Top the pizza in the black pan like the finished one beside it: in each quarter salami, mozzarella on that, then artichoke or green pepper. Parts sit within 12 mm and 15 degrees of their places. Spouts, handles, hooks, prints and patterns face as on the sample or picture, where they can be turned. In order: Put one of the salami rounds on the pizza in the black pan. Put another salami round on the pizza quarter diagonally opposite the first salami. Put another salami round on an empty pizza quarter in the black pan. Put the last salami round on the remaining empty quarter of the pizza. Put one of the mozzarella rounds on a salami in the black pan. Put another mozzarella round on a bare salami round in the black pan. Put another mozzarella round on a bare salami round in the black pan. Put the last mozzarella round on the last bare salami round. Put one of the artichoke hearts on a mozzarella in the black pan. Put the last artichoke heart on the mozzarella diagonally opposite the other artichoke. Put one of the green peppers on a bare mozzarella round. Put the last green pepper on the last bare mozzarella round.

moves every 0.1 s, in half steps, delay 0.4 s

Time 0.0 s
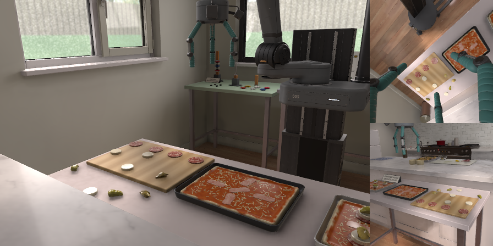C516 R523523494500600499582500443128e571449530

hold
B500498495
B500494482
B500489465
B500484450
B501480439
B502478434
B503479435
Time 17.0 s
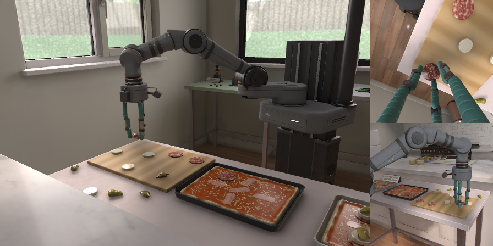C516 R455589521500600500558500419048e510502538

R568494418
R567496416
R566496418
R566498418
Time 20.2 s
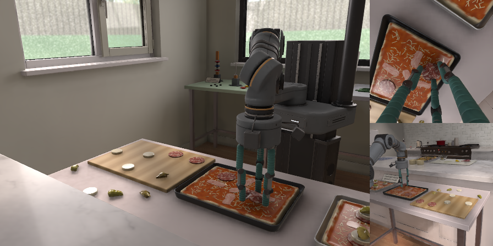C516 R544595412501600500558499419048e560508467

R500508500500500502516
R500504500
hold
hold
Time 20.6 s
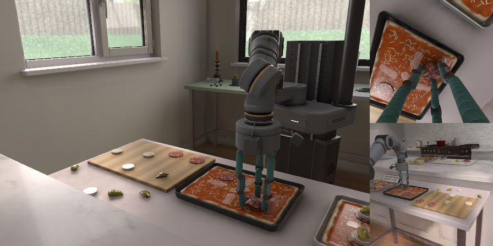C516 R544598412501600500558499419048e559509467

hold
hold
R500498498
R500484498
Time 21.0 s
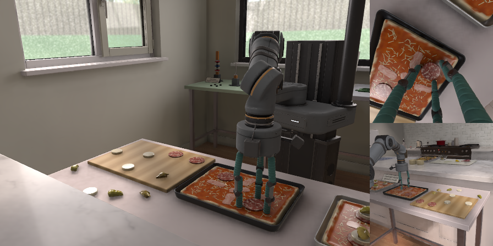C516 R544599412500600500558500419064e559509467

R498468502
R494446511
R486436525500500500503
R469450551
R452474578
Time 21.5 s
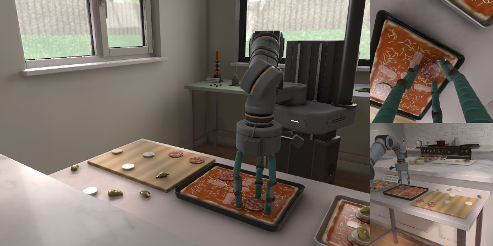C516 R544597412500600500558500419064e560508467

R442486592
R444490592502502498500
R446492592
R446494590
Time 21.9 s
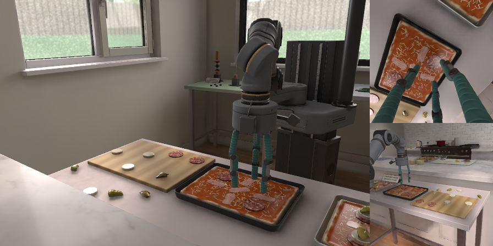C516 R539586420499600499559500419067e556498477

R444496592
R444498592
R446500592e470488567
R446502592
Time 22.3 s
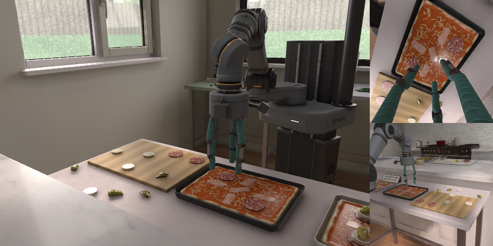C516 R527584440500600499558499418067e549490493

R444504592
R444506590
R444508590
R446510592
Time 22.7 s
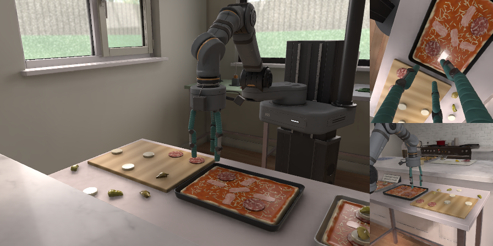C516 R516583457500600499558500418067e545487504

R446510590
R447512587
R455512574
R466512555
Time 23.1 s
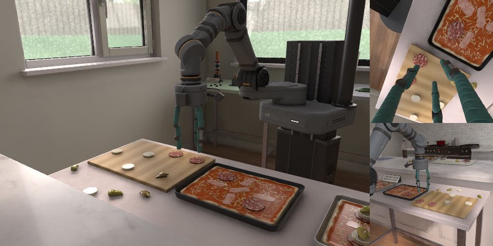C516 R504585477500600500558500418067e539485517

R481512530
R494514509
hold
R500502500
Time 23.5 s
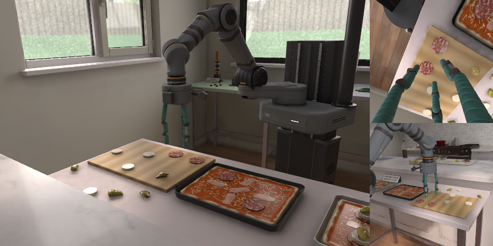C516 R493587495500600500558500418067e533485528

hold
hold
R502518498
R501534496
